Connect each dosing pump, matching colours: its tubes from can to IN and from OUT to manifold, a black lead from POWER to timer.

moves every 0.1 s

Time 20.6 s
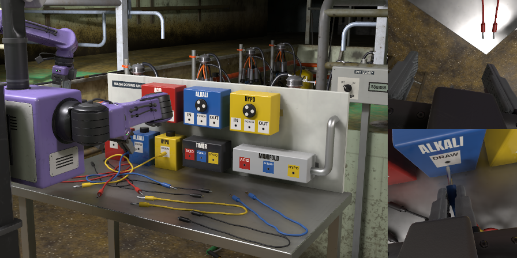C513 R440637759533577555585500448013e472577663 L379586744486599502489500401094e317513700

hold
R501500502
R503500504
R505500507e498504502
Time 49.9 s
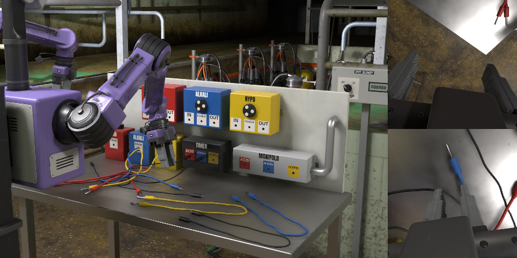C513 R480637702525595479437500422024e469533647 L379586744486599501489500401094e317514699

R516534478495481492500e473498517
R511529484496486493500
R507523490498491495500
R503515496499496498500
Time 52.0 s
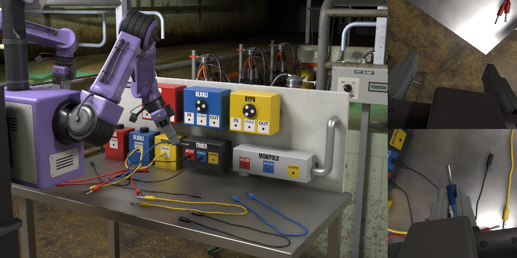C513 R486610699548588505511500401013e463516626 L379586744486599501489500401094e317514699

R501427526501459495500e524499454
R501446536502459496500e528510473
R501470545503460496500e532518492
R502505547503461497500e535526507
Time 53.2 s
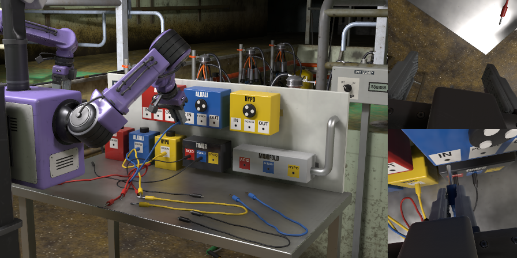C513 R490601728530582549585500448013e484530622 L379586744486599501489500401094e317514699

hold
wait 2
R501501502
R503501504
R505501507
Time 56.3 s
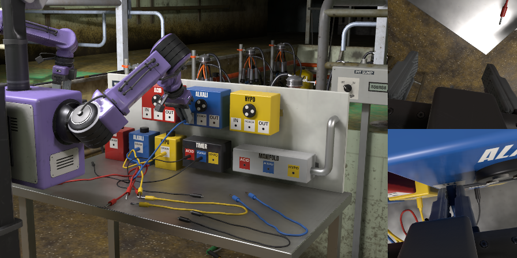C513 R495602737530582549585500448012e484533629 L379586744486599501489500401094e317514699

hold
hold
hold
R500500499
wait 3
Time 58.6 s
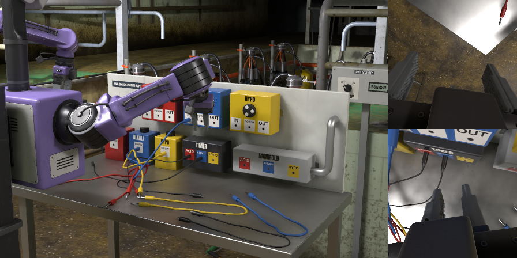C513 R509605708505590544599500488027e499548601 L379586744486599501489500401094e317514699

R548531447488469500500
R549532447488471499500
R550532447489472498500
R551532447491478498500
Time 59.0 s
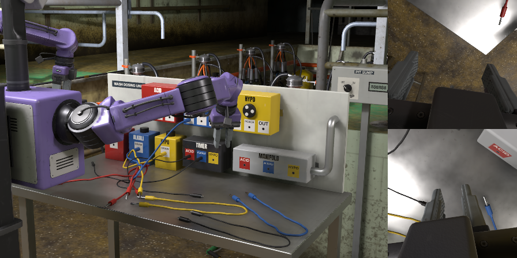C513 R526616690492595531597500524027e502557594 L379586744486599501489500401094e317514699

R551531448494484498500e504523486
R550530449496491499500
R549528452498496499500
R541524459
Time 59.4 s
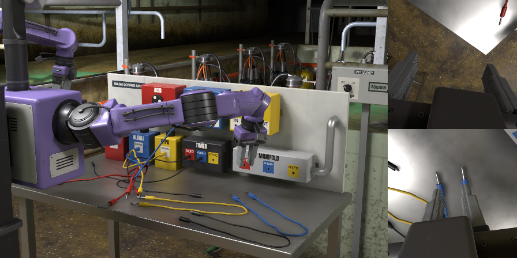C513 R544626672489596524592501539027e503564589 L379586744486599501489500401094e317514699

R531518470
R518510483
R508504492
hold
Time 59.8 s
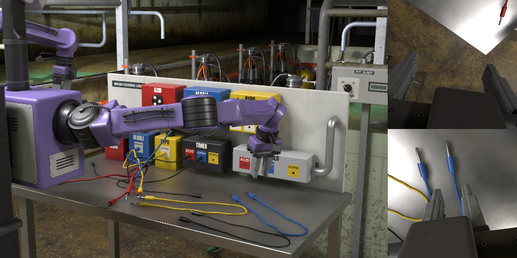C513 R552631663489597524592501539027e504567587 L379586744486599501489500401094e317514699

hold
hold
R498508505504500501500
R496517510509499503500
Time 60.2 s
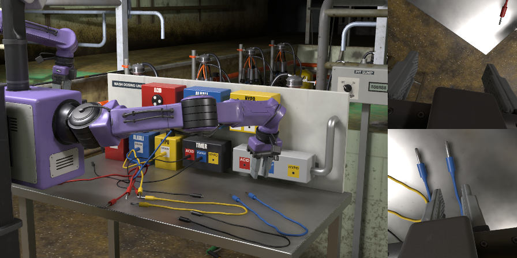C513 R552633664489596526592500539027e504567587 L379586744486599501489500401094e317514699

R492532518517499507500
R490540523522498510500
R491542521521499509500
R494536516516499506500
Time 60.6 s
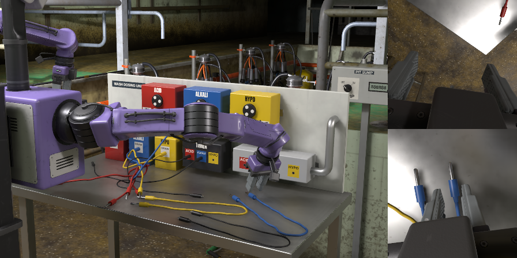C513 R549646671479586547591501541027e504572588 L379586744486599501489500401094e317514699

R497524509509500503500
R498515504
hold
R500502500501500500473
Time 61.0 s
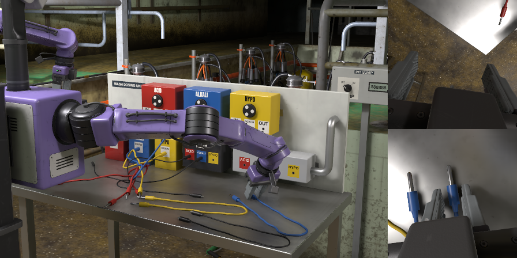C513 R548651673477583551591500541027e505575590 L379586744486599501489500401094e317514699

hold
R500500500500500500500
hold
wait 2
R500492500500501500500
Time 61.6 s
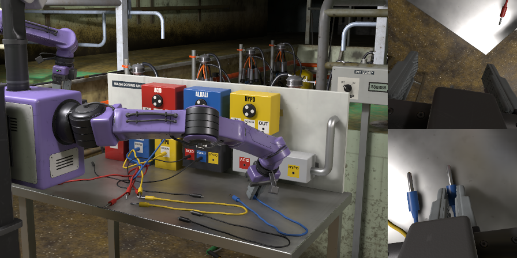C513 R548651673477583551591500541013e505575590 L379586744486599501489500401094e317514699

R500482500500504500500
R502468502500511500500
R503459503500519500500
R505454505501529500500
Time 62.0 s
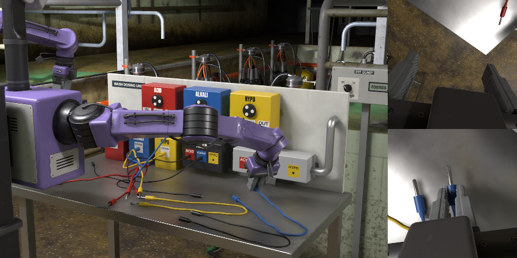C513 R549642673483583554595500530013e504573585 L379586744486599501489500401094e317514699

R506456507501536500500
R507467513501540500500
R509481517500541501500
R510500519500539500500
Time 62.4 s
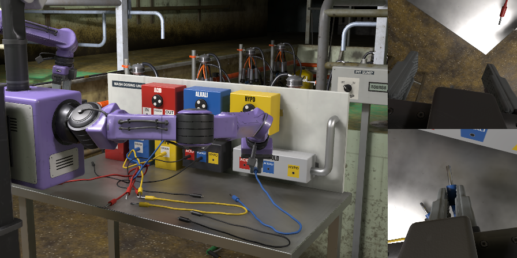C513 R551630677509582556599500485013e501573577 L379586743486599501489500401094e317514699

R510514518501536500500e505495514
R511519518501527500500e506492521
R511517517501518500500
R511509516500509500500
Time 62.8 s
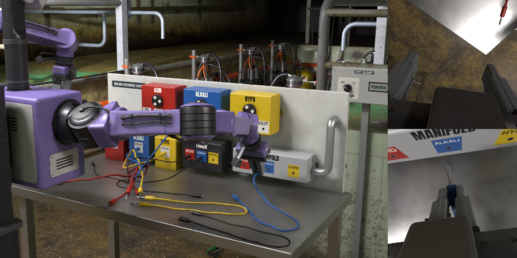C513 R555635684528582550587500451013e503570583 L379586744486599502489500401094e317513699

R508504512
R504501507500501500500
hold
R500500500
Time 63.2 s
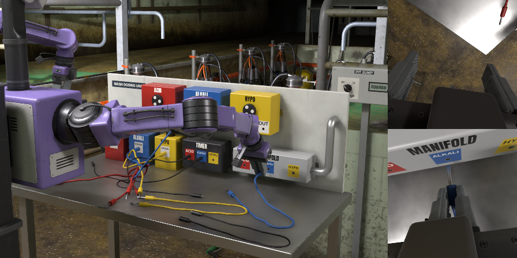C513 R557636687530582549585500448013e504568588 L379586744486599501489500401094e317513700

hold
hold
R502500502 L500500500
R503499504
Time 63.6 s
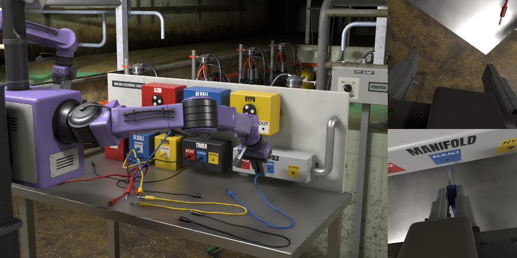C513 R557636687530582549585500448013e504568588 L379586744486599501489500401094e317513700

R505499507
R506499509
R505500508
hold
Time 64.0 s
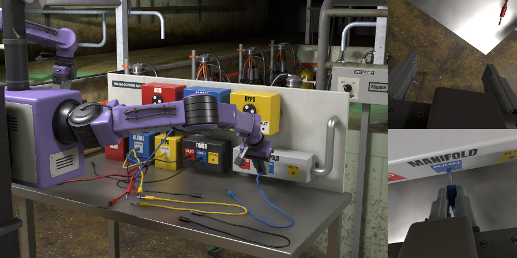C513 R559636690530582549585500448013e504567592 L379586744486599501489500401094e317513699

hold
hold
R503499504
R506499510
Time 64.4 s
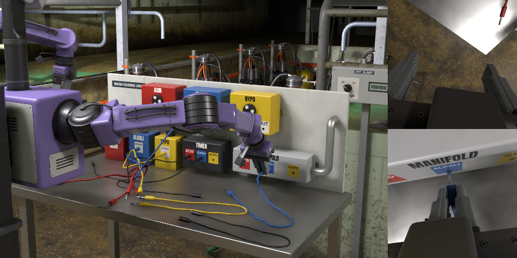C513 R560636691529582549586500448013e504567593 L379586744486599501489500401094e317513699

R509500515
R510500516
R511500517
R512500518
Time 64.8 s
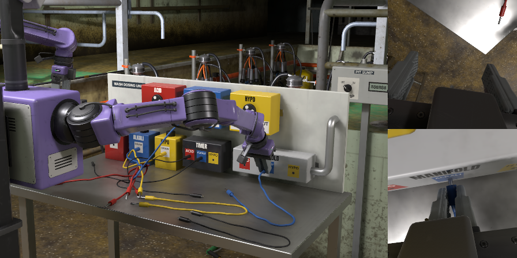C513 R561636693528583548586500448013e505566598 L379585743486599502489500401094e317513700

R512500520 L502501503
hold
L502502504
hold
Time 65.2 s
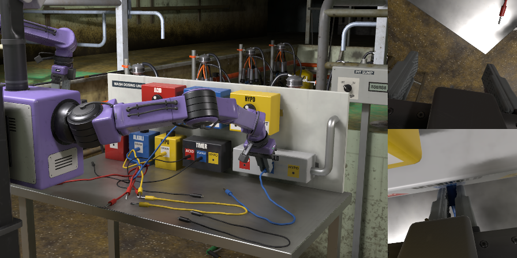C513 R562636695528584547585500448013e505566602 L379585743486599502489500401094e317513699

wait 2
L503502504
R506500510
R502500505
R499500499
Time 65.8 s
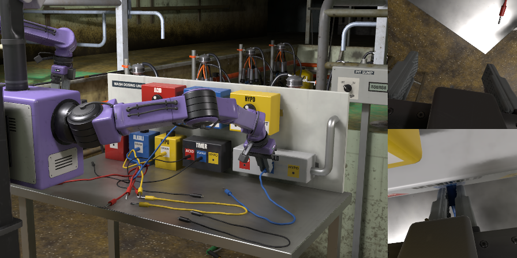C513 R562636695528584547585500448013e505566602 L379585743486599502489500401094e317513699

R498500497 L503502503
hold
hold
R498499498
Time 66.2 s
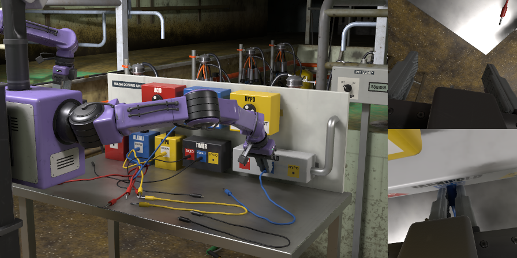C513 R562636695530582549585500448013e505566600 L379586744486599501489500401094e317513700

hold
hold
R499499499500500500500 B500500500
hold
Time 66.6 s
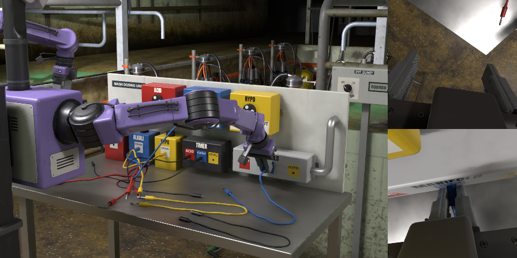C513 R562636695530582549585500448013e505566599 L379586744486599501489500401094e317513699

L500499499
hold
R500499500
hold
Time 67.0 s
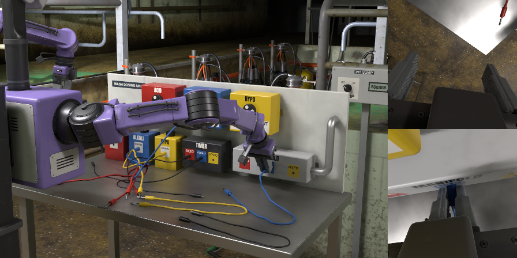C513 R562636695530582549585500448013e505566599 L379586744486599501489500401094e317513699

hold
hold
R500499500500500500517
R499500499
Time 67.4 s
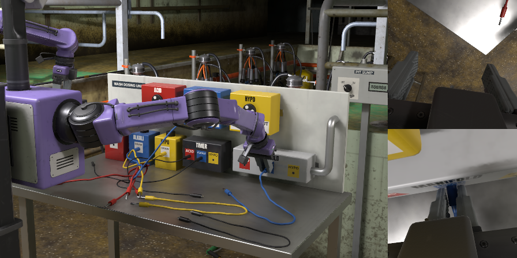C513 R562636695529582549585500448030e505566600 L379586744486599501489500401094e317513699

R498500497
hold
hold
R499497498
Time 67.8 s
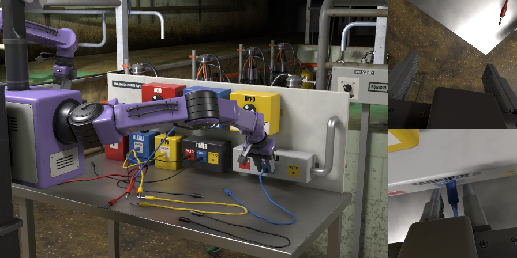C513 R562636695529582549585500448030e505566599 L379586744486599501489500401094e317513700

R496492494
R491484487500499500500
R484477478500497500497
R475478466498490501500
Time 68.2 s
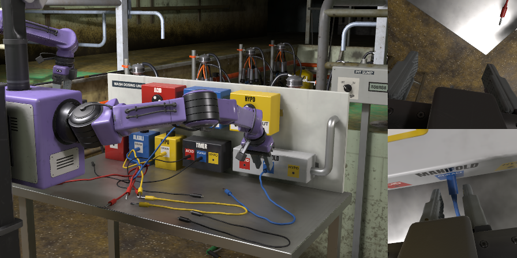C513 R559631691529582549586500449029e504565592 L379586744486599501489500401094e317513700

R465485456496481502500
R456493447493472503500
R450500442492466503500
R447504439491462502500
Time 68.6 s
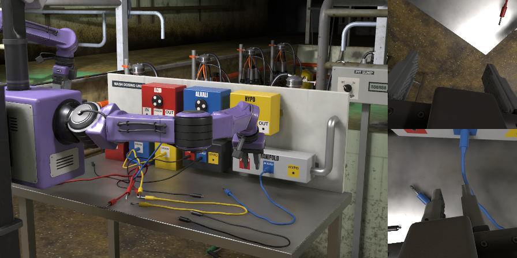C513 R546627673513586550597499475027e499577572 L379586744486599501489500401094e318513700

R446506438491461502500
R446505437490461500500e471541466
R447505436490461499500
R448505434490461498500
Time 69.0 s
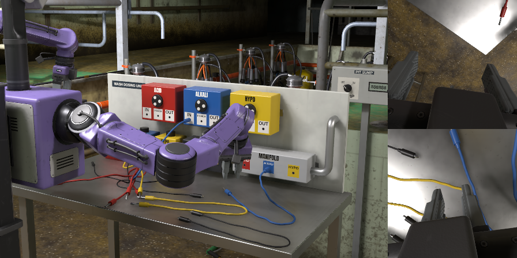C513 R527629652492591541598499522027e489593558 L379586744486599501489500401094e317513700

R449505434490461498500
R450505435491462497500
R452504438491463496500e461514473
R460503447493468496500
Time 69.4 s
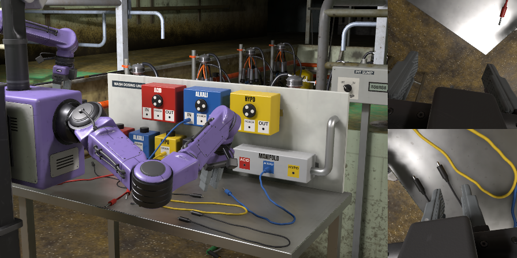C513 R509631629481595525578499563027e475601548 L379586744486599501489500401094e317513700

R470502460495476497500
R482502476497485498500
R492501488498493500500
R498501496
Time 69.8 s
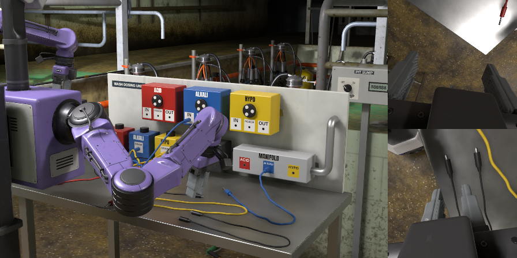C513 R501631618480597517562499578027e466603543 L379586744486599501489500401094e318513699

hold
hold
R499501500
R496507503502499503500
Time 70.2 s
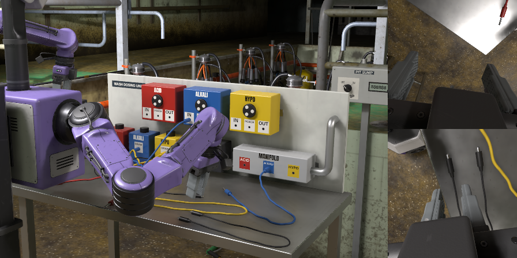C513 R501631618479597516562500579027e467602543 L379586744486599501489500401094e317513699

R492517506506499507500
R486531510510499514500
R482540513513499518500e482532507
R483541512513499517500e484527507
